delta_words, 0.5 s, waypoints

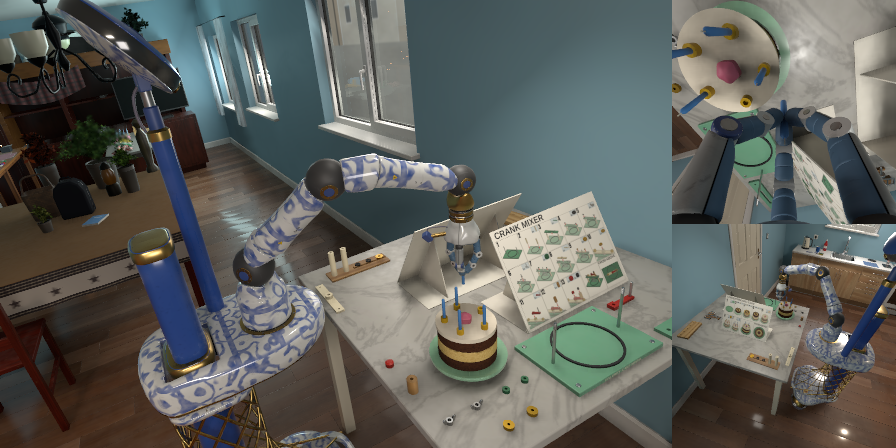R 239 642 1012, -1 100 1, 41 -1 91, 3, tips 0 -10 146, 8 5 146, -8 5 146. Base. Camera 876, -7 41 91, 99 16 0

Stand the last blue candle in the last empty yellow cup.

R right 28 down 28 near 60 ccw 1 close 3t500509495i491494495m509494494 B500500500
